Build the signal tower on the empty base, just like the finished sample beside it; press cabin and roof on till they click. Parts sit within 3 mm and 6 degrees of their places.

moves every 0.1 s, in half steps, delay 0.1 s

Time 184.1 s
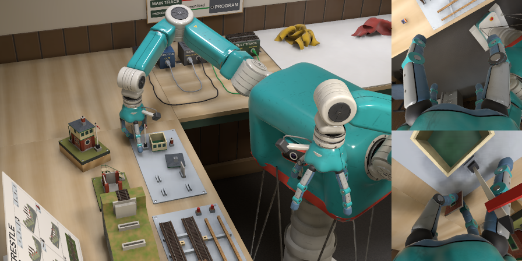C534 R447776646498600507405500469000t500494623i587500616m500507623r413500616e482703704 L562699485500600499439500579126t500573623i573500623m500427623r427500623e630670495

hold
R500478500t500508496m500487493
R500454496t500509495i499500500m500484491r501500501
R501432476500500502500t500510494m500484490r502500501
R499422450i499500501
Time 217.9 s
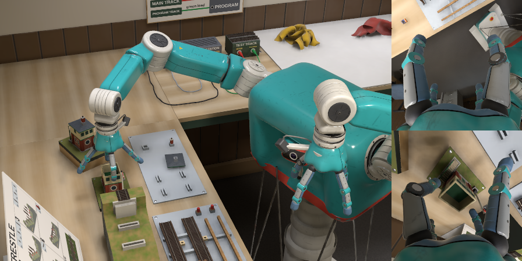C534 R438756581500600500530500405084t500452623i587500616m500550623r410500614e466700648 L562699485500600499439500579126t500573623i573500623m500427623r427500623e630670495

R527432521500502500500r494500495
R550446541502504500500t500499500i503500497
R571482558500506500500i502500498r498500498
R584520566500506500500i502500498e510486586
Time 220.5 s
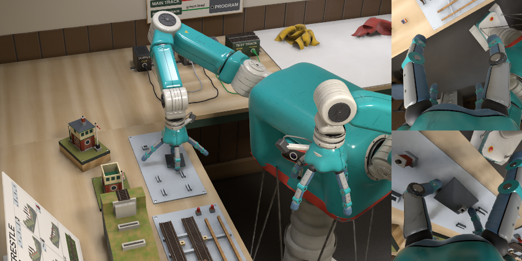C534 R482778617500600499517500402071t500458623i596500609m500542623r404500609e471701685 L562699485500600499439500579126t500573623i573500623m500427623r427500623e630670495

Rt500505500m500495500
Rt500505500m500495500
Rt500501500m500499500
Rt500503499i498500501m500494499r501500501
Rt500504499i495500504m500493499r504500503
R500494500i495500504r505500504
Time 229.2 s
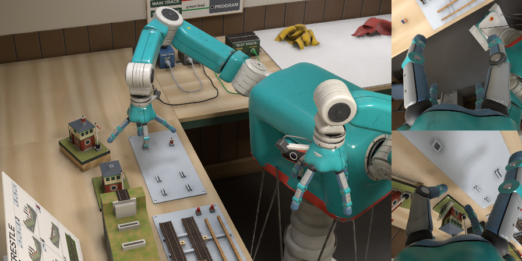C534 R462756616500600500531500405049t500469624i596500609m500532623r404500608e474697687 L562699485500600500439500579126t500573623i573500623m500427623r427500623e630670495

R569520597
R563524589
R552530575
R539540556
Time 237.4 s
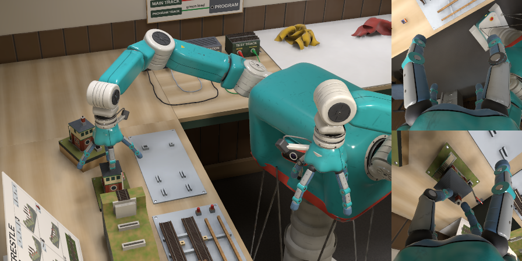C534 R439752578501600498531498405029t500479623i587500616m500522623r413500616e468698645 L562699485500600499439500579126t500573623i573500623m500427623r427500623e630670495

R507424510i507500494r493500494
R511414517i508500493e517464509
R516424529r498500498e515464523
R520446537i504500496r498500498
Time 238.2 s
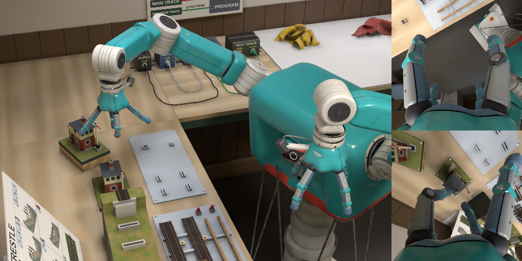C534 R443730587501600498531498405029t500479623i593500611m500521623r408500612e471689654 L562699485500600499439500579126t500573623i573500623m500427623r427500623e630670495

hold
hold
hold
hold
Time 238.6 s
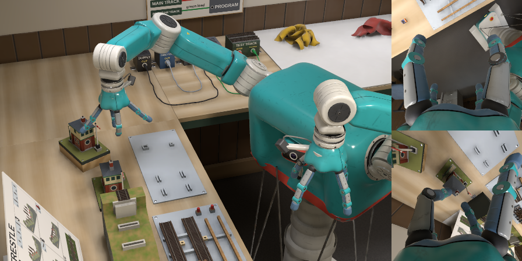C534 R443730587501600498531498405029t500479623i593500611m500521623r408500612e471689654 L562699485500600499439500579126t500573623i573500623m500427623r427500623e630670495

hold
hold
R502496502
hold
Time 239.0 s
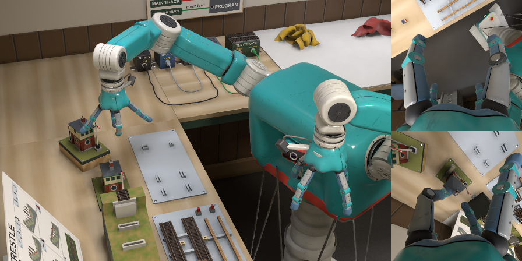C534 R443730587501600498531498405029t500479623i593500611m500521623r408500612e471689654 L562699485500600499439500579126t500573623i573500623m500427623r427500623e630670495

done
